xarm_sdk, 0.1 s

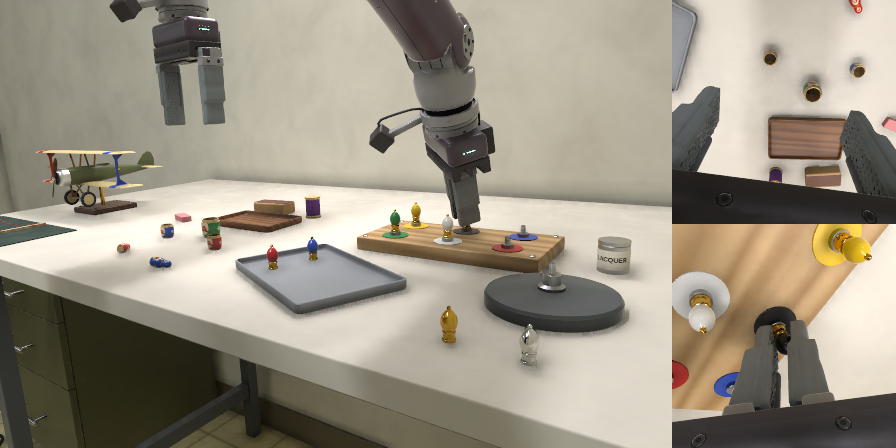R 708 -59 47, 37 7 -93, 55 79 28, 13. L 485 235 188, 0 0 -100, 0 100 0, 94. Camera 102 -427 188, 68 70 -21, 71 -71 -4
right.set_servo_cartesian([708.4, -58.5, 46.8, 163.4, 14.9, 140.8])
right.set_gripper_position(115)
left.set_servo_cartesian([484.5, 234.8, 188.4, -179.9, -0.1, 180.0])
left.set_gripper_position(850)

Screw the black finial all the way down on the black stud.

right.set_servo_cartesian([708.7, -59.0, 46.2, 158.1, 5.0, 114.3])
right.set_gripper_position(2)
left.set_servo_cartesian([484.9, 234.2, 188.4, -180.0, -0.1, 180.0])
